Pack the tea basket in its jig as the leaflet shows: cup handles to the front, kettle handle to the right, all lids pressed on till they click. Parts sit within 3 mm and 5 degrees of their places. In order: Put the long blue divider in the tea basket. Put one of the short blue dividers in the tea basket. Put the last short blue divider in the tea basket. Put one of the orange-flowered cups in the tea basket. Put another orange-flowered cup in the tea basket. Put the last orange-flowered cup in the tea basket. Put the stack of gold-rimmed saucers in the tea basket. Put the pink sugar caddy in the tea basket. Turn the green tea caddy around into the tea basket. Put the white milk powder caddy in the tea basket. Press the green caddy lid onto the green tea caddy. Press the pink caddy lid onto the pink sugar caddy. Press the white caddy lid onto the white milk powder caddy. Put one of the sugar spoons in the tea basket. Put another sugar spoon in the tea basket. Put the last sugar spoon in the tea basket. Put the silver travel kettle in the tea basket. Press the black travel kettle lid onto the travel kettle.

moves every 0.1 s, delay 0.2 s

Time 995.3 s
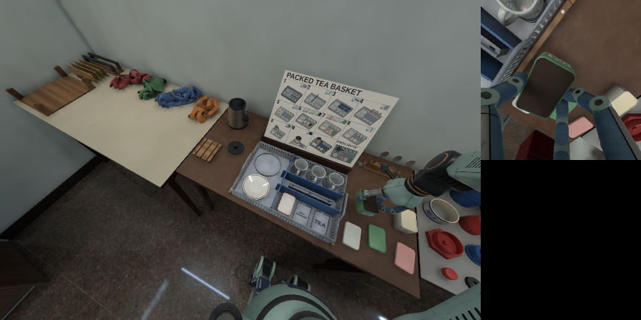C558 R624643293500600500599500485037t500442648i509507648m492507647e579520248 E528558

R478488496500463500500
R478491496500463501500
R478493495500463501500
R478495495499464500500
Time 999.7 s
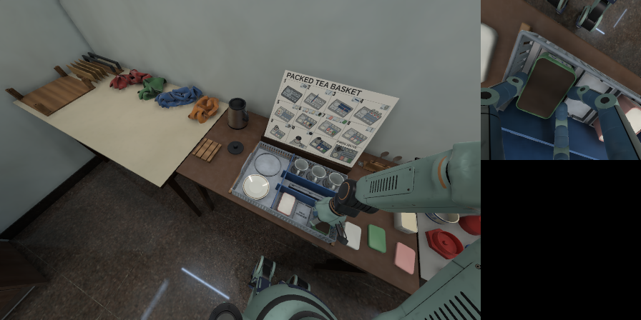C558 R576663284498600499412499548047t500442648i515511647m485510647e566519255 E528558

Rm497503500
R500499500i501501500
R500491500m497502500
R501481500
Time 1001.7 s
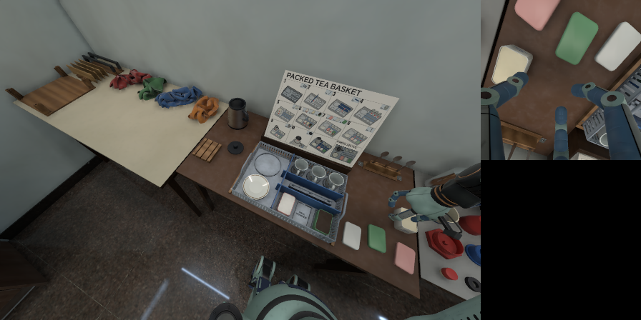C558 R646647286499600500410499544055t500442648i521513647m479513646e592527248 E528558

R527515501500500498500
R513515501
R504510500
hold
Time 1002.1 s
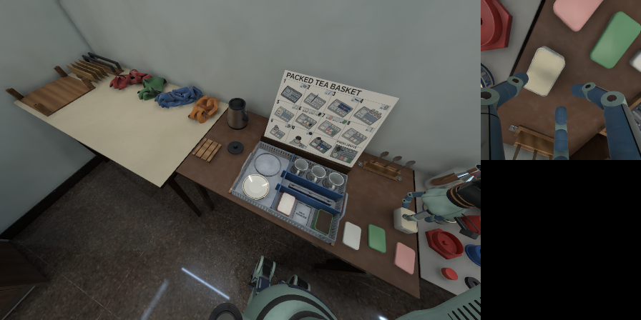C558 R658653286500600500410500544055t500442648i521513647m479512646e600535251 E528558

hold
hold
hold
Rt500493499i498498501m502498501
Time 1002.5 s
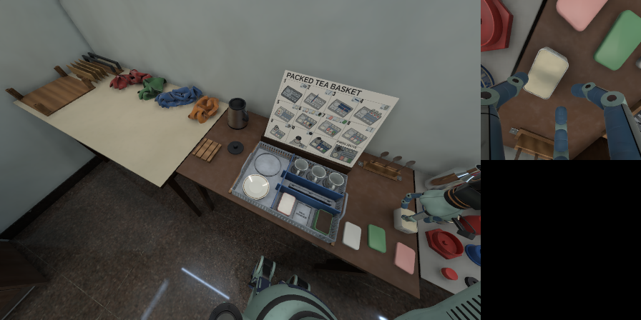C558 R659654286500600500410500544055t500442648i521513647m479512646e601536251 E528558

Rt500491499
Rt500492499
Rt500494499i498498500m503499500
Rt500495499i497499500m503499500
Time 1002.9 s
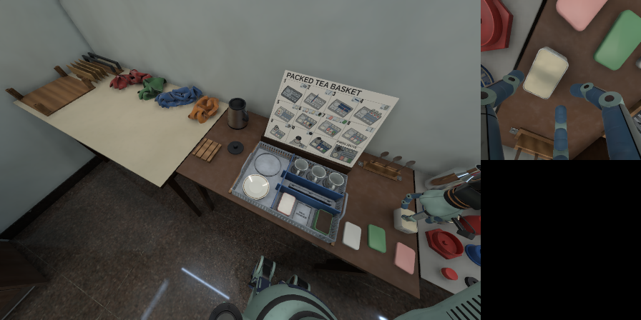C558 R659654286500600500410500544058t500434647i520511648m481511647e601536251 E528558

Rt500497500
Ri497499500m502498500
Ri498498500m502498500
Ri498498500m502498500
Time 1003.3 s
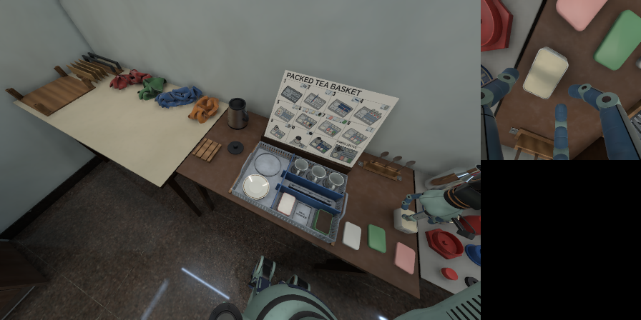C558 R659653286500600500410500544057t500429647i517510648m483510647e601536251 E528558

Ri497498500m503499500
Ri497498500m503499500
Ri497498500
R500501500i496498499m503498500
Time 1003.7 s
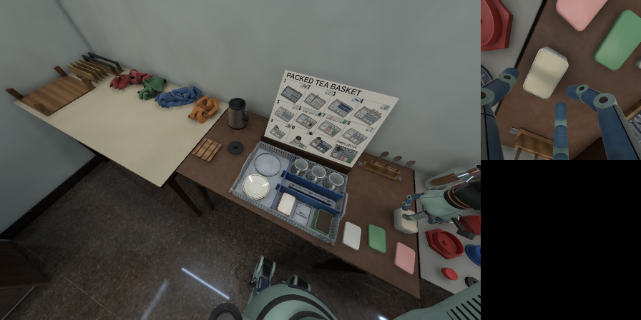C558 R659654286500600500410500544052t500430647i514508648m486508647e601536251 E528558

R500506501i496498499m503498500
R500513501i496498499m503498500
R500519500m503498499
R500522500
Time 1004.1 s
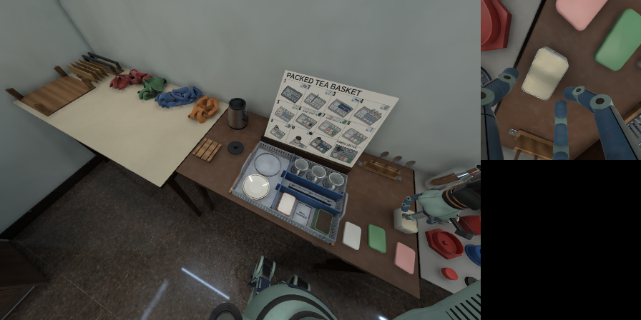C558 R659656286500600500410500544047t500430647i510506647m489506648e602537252 E528558

R500518500
R500513500
R500507500
hold
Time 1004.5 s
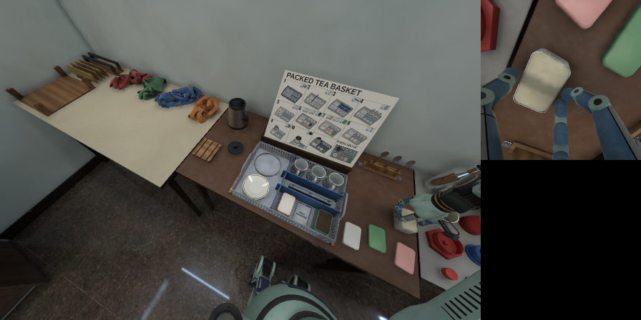C558 R659664286500600500410500544044t500430647i509505647m491505647e604541254 E528558

hold
hold
Rt500510502
hold
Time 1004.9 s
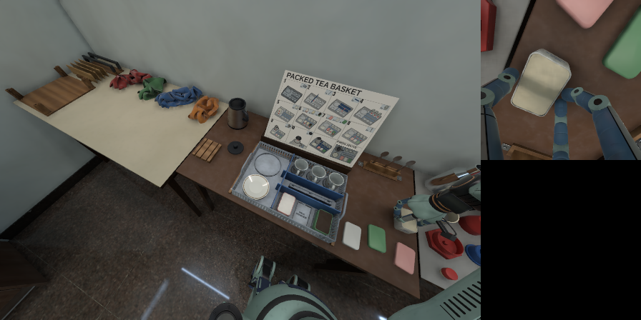C558 R659665286500600500410500544044t500430647i508505647m491505647e604542254 E528558

Rt500510502
Rt500511501
Rt500511501i500499499
Ri501499499m501498499
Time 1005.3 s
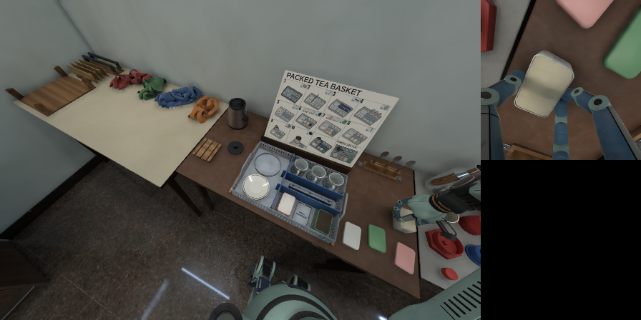C558 R659665286500600500410500544039t500439649i508506647m491506647e604542254 E528558

Ri502497499m501495499
Ri501495499m501494499
Ri499494499m502494499
Ri498493498m502494498
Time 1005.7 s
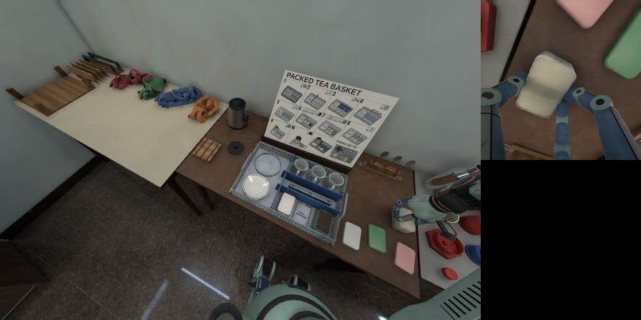C558 R659665286500600500410500544038t500441649i509507647m492507647e604542254 E528558

hold
hold
R499490500
R497478500
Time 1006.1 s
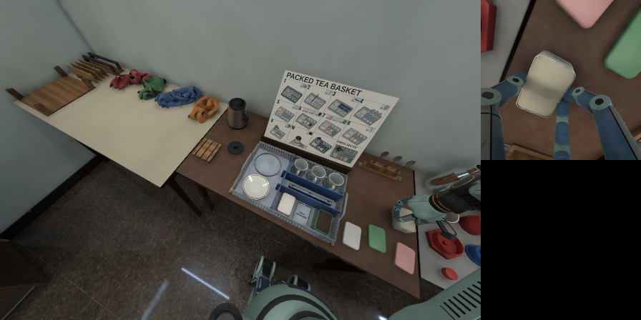C558 R659665286500600500410500544038t500441649i509506647m493507647e604542254 E528558

R492466500
R484459501
R472460502
R463465503
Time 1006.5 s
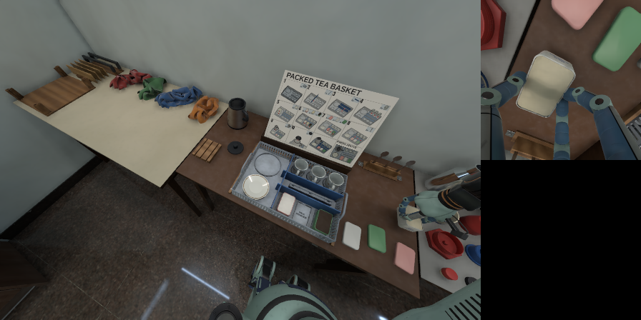C558 R655651286501600500410500544038t500441649i510506647m493507647e598533250 E528558

R456472502
R452479503
R450486503500501501500
R447490503
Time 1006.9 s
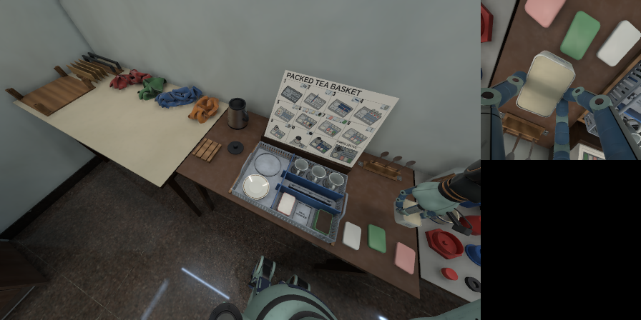C558 R637639288501600500410501544038t500441649i509506647m493507647e583521246 E528558

R447493504
R448496504499501501500
R447499503
R447501503
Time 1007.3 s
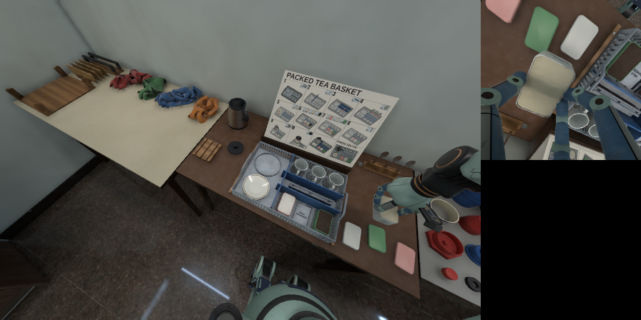C558 R614635289501600500411501546038t500441649i510506647m493507647e571514241 E528558

R447502504500501501500
R447503504
R447506504
R448509504
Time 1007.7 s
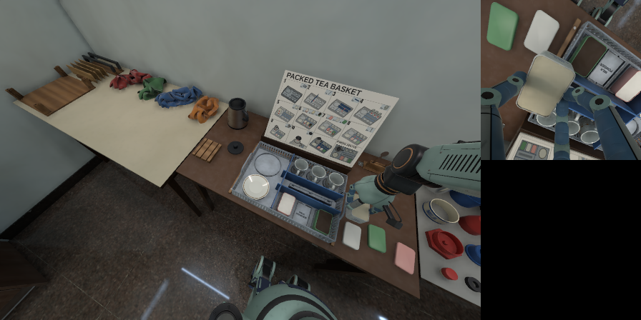C558 R590636291501600499412501547038t500441649i510506647m493507647e562511238 E528558

R448513504500501501500
R451518503
R458525503
R468530503
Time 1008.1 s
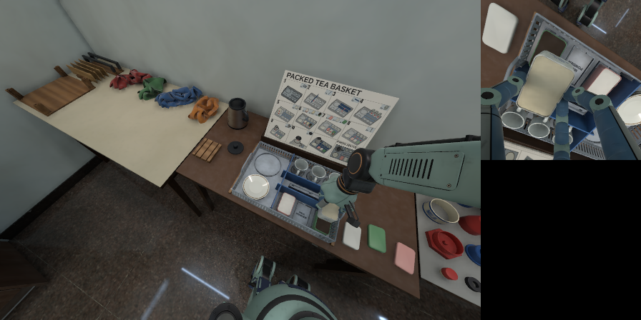C558 R568642292501600499412501547038t500441649i510506647m493507647e557511240 E528558

R481528502
R492522501
R498512500
hold
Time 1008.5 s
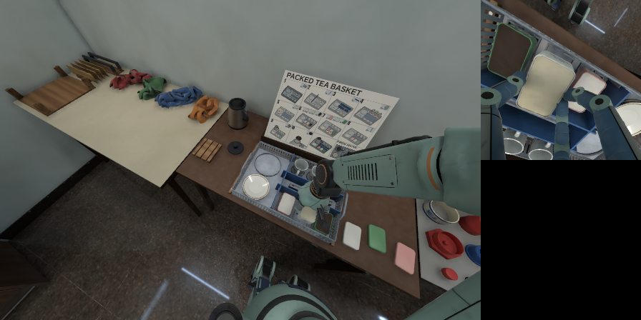C558 R559653293500600499412501547038t500441649i510506647m493507647e556515250 E528558

hold
R501506501500502500500
R501513502
R501517501500501500500
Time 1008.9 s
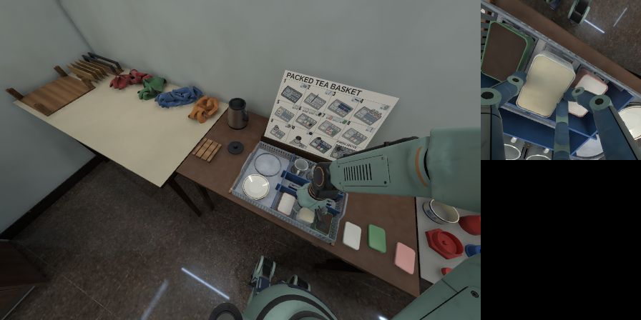C558 R559655293500600499413500549038t500441649i510506647m493507647e556516252 E528558

R500518500500501500500
R500514500
R500510501
R500506500
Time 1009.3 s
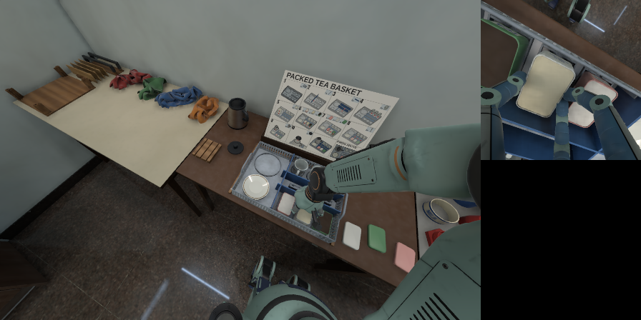C558 R559662293500600499413500550038t500441649i510506647m493507647e557520258 E528558

hold
hold
Rt500501500i503501500m497501500
Rt500501500
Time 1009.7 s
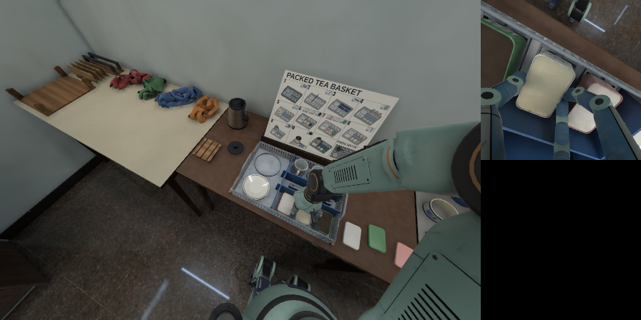C558 R559664294500600499413500550037t500440649i509506647m493506647e557521260 E528558

Rt500501500i503501500m497501500
Rt500501500i503501500m497501500
Ri503501500m497501500
Ri503500500m497500500
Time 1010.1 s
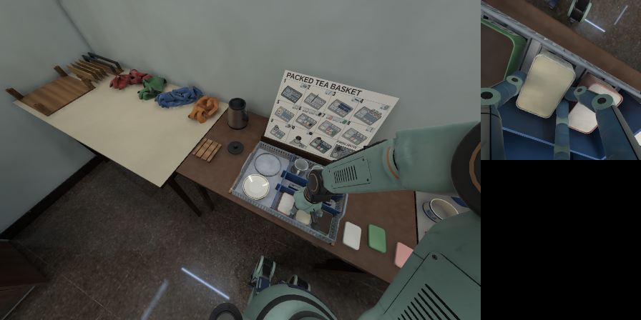C558 R559664293500600499413500550042t500440649i512508647m490508646e557521260 E528558

Ri503501500m497501500
Ri503501500m497501500
Ri502502500m498502500
Ri503502500m498502500
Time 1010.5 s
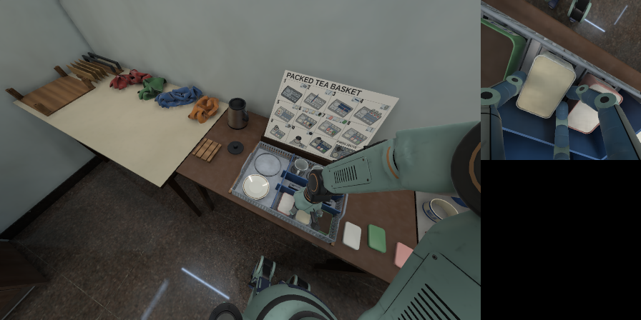C558 R559664293500600499413500550046t500440649i515509647m487509646e557521260 E528558

Ri503502500m498502499
Ri503502500m497501500
R500498500i503502500m497502500
R500490500i503503500m496502501
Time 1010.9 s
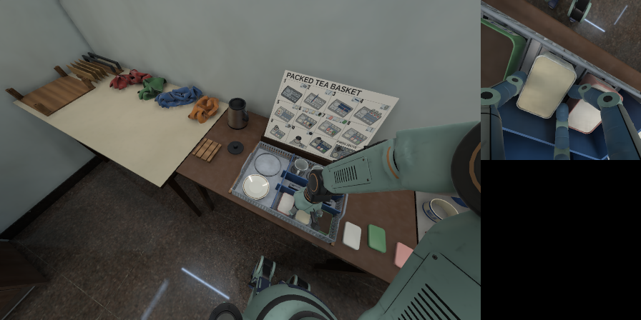C558 R559664293500600499413500550050t500440649i518510646m485511646e557521260 E528558

R502481499i503502500m496502500
R512473496i501501500m497502500
R523469492500499500500m498500500
R535475488500498500500
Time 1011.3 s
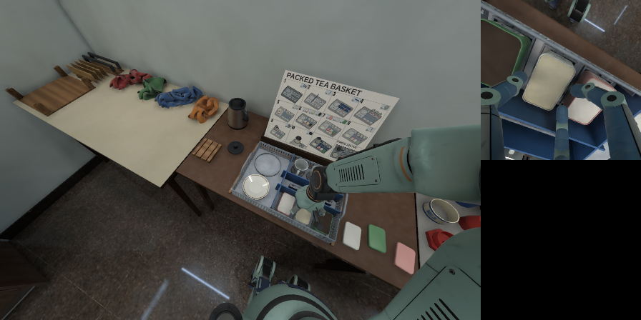C558 R562656293500600499413500550056t500440649i521513647m481513646e557516252 E528558

R543483485499498500500m499499500
R546490485499498500500
R548494484500497499500
R548497483500497499500i501500500
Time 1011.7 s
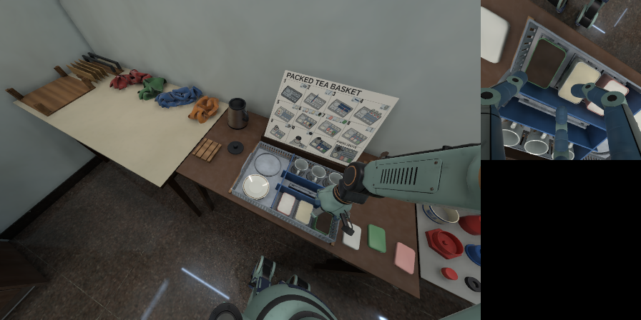C558 R579648287499600499412499547056t500440649i521513647m480513646e562512242 E528558

R549499483500498499500m499500500
R549502484500498499500
R550504484499497499500
R549508484
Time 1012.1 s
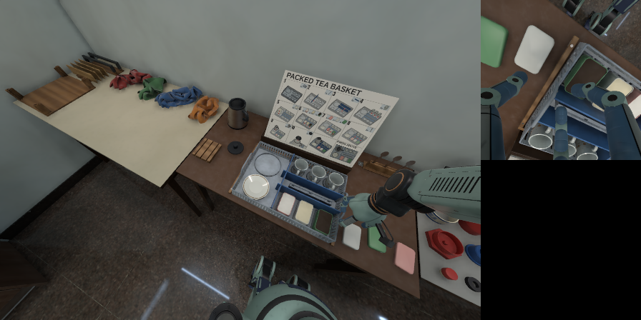C558 R600647279499600500410499544057t500440649i522513647m479513646e568513240 E528558

R547512484500498499500
R541518486500498499500
R534523488500498499500
R521523493
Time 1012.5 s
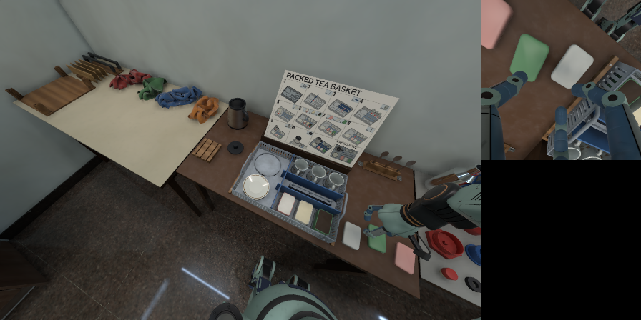C558 R619652272499600500409499541057t500440649i522513647m479513646e580518243 E528558

R509520497
R502511500
hold
R500500500
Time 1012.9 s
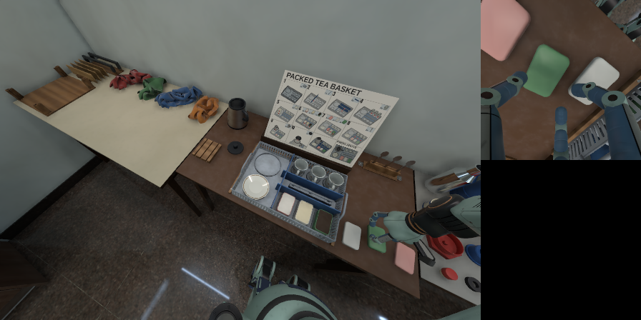C558 R625659270500600500408500540057t500440649i522513647m479513646e587523246 E528558

hold
Rt500498498i498498501m502498501
Rt500491499
Rt500491499i498498501
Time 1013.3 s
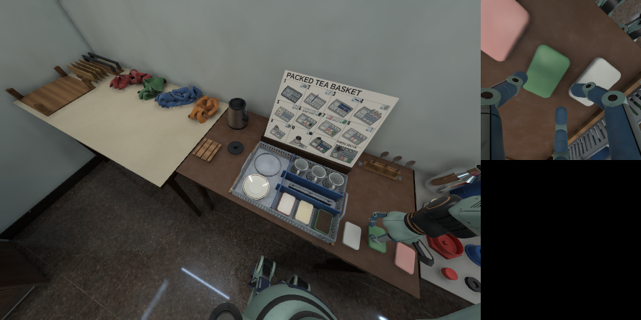C558 R625660270500600500408500540057t500440649i522513647m479513647e587523246 E528558

Rt500493499i497499501m503499501
Rt500494499m503499501
Rt500495499i497499500
Ri497499500m502498500
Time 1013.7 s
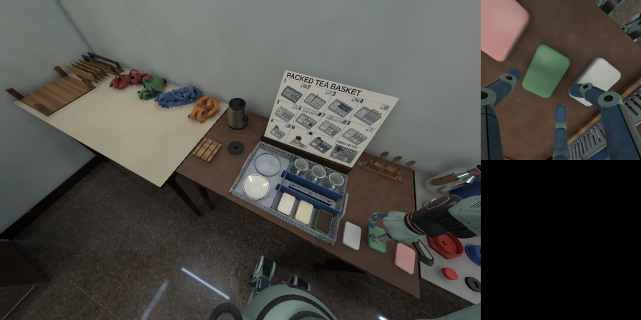C558 R625659270500600500408500540059t500430647i519511648m482511648e587523246 E528558

Rt500497499i498498500m502498500
Rt500497499i498498500m503498500
Rt500498500i497498500
Ri497498500m503498500
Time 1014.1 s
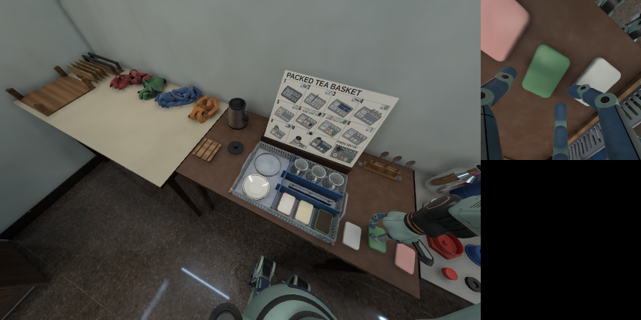C558 R625659270500600500408500540058t500426646i516509648m484509648e587523246 E528558

Ri496498499m504498499
Ri496498499m504498499
R500501500i495497498m505498498
R500507500i496498499
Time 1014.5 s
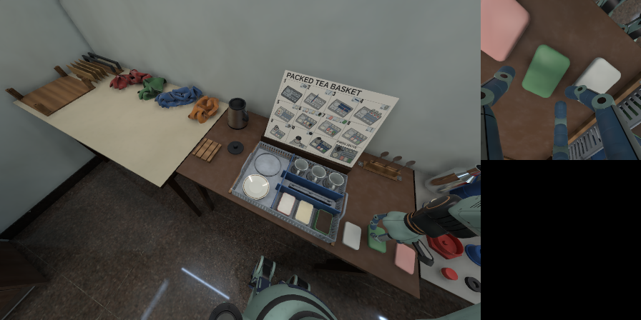C558 R625659270500600500408500540053t500425647i512507648m488507648e587523246 E528558

R500513500m502499499
R499519500m501499500
R499521500
R499518500
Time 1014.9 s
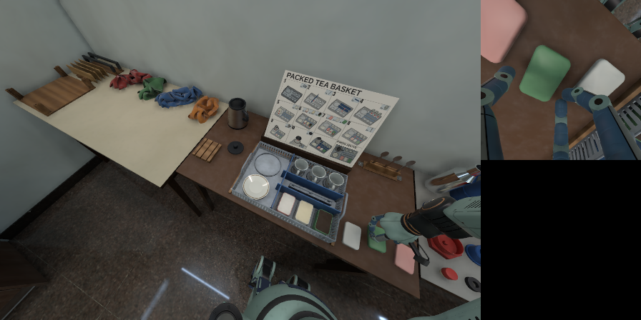C558 R625665270500600500408500540048t500425647i509505647m491505646e589526248 E528558

R500513500
R500507500
R500502500
hold
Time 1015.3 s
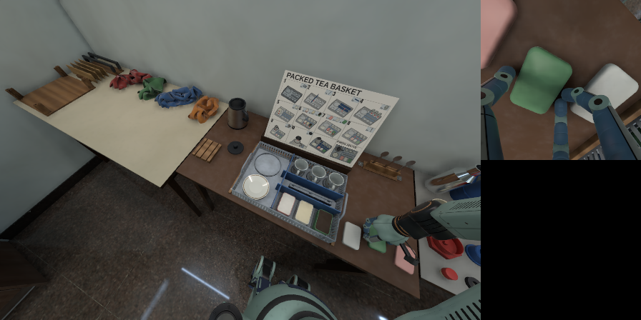C558 R625671270500600500408500540047t500425647i508505647m491505647e593529251 E528558

hold
Rt500509501
Rt500516503
Rt500516503
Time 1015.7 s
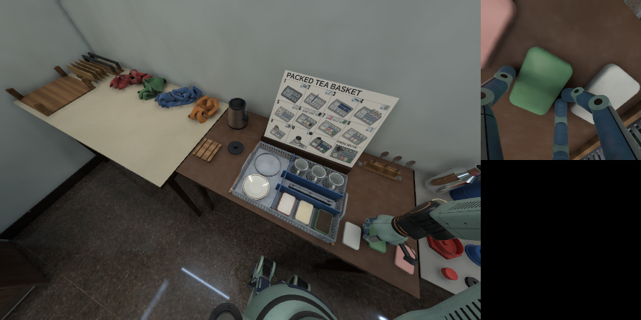C558 R625671270500600500408500540046t500426647i508505647m491505647e593529251 E528558

Rt500516502
Rt500516501i500497499m500498499
Rt500516501i501495499m500495499
Rt500517500i500492498m500492498
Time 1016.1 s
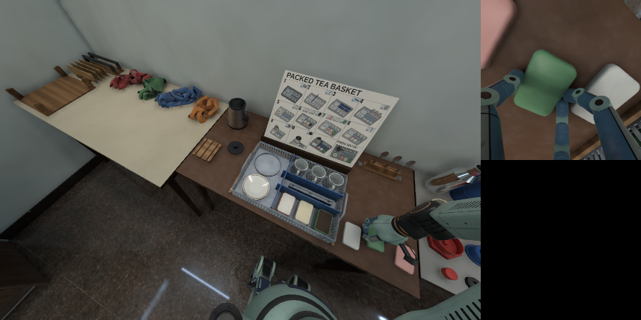C558 R625670270500600500408500540042t500437649i508508647m491508647e593529251 E528558

Rt500517500i499491497m502491497
Ri497490496m503490497
hold
hold
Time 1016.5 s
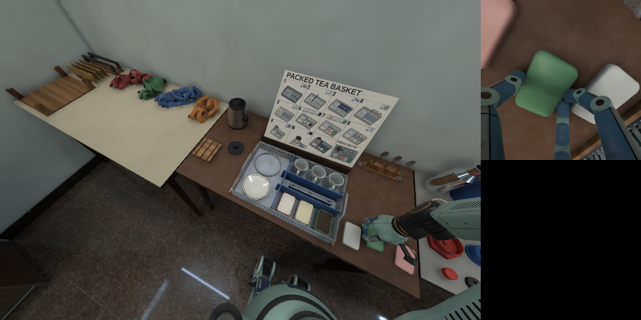C558 R625670270500600500408500540041t500438649i508508647m492509647e593529251 E528558

R500490500
R499478500
R496466501
R491457503
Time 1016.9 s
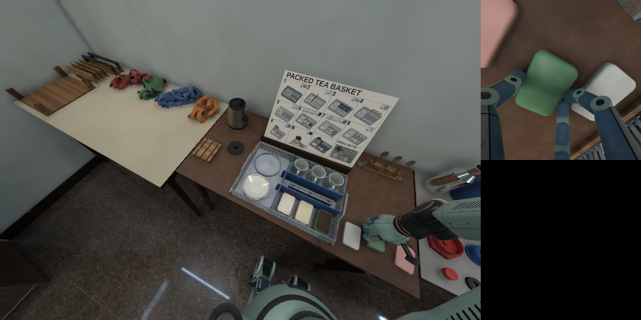C558 R625666270500600500408500540041t500438649i508508647m492508647e590526249 E528558

R482455505500501500500
R472459507500502500500
R462468510499502501500
R456478512499502501500
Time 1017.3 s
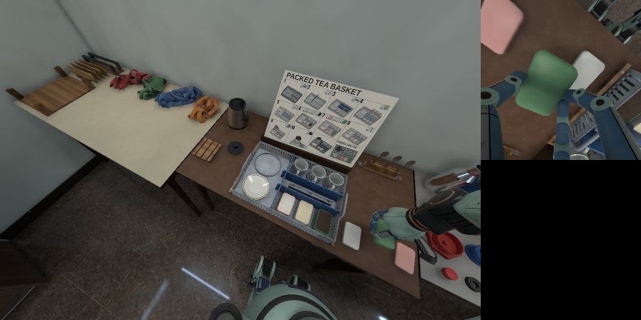C558 R617647273501600501409501541041t500438649i508508647m492508647e575515240 E528558

R452488513500502501500
R449496514500502501500
R449503514500502501500
R450509514500503501500
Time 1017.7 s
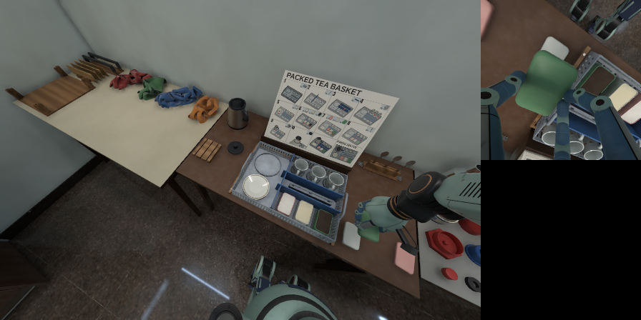C558 R597641278501600500410501544041t500438649i508508647m492508647e564510236 E528558

R455518512
R464525510501501501500
R478525506501501501500
R490521503
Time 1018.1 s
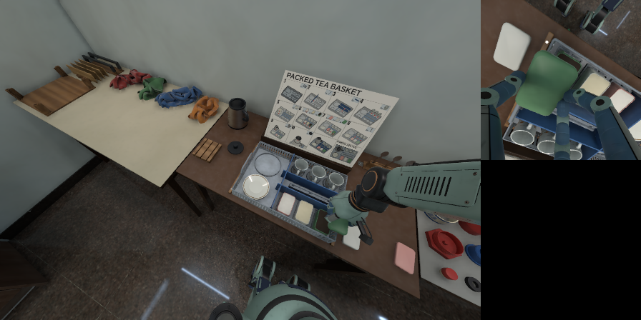C558 R578648283501600500411501546041t500438649i508508647m492508647e561511241 E528558

R497512501
hold
hold
R500505500
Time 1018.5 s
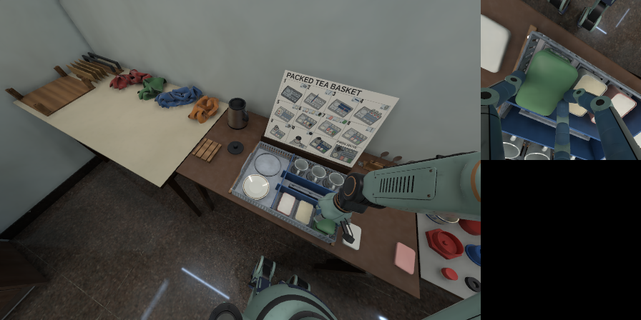C558 R575654284500600500412500547041t500438649i508508647m492508647e562514246 E528558

R501510500501500500500
R501512499
R501513499502500500500
R501513500
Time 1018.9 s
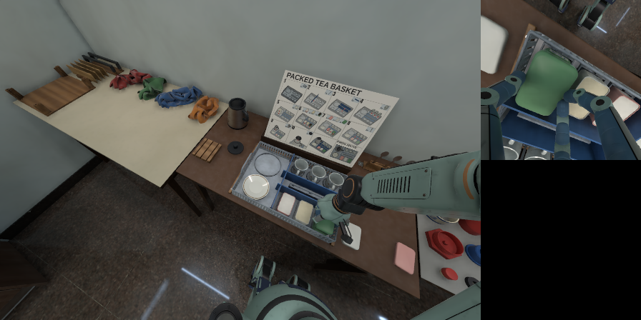C558 R575657284500600501412500547041t500438649i508508647m492508647e563515249 E528558

R500513500
R500510500
R500507500
R500506500
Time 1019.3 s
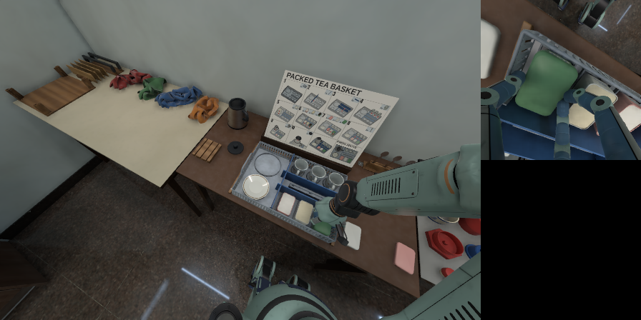C558 R576662284500600502412499547041t500438648i508508646m492508647e565518253 E528558

hold
R500501500
R500499500
R500499500
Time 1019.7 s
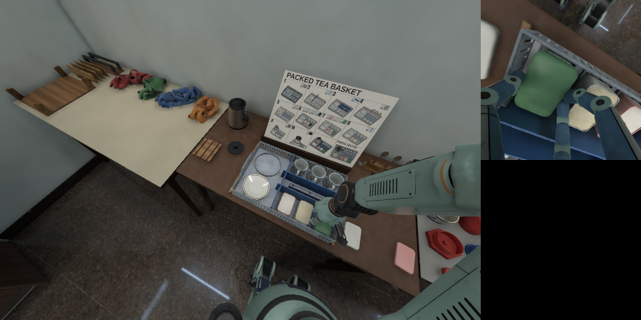C558 R576662284501600502412500547040t500438648i508508646m492508647e565518253 E528558

hold
hold
Rt500501500i504502500m496502500
Rt500501500
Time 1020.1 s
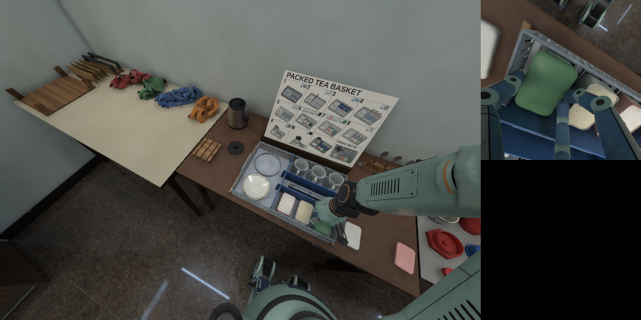C558 R576662284500600502412499547041t500438648i508508646m492508647e565518253 E528558

Rt500501500i504502500m496502500
Ri505501500m495501500
Ri505501500m495500500
Ri505500499m495500499
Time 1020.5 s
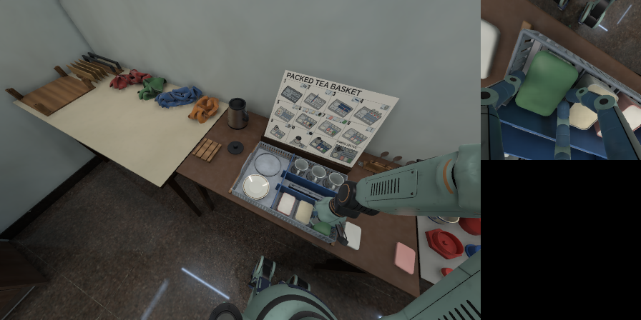C558 R576662284500600502412499547047t500438648i512511646m488511647e565518253 E528558

Rt500501500i504502500m496502500
Rt500501500i502502500
Rt500501500m499502501
Rt500500501i500501501m500501501
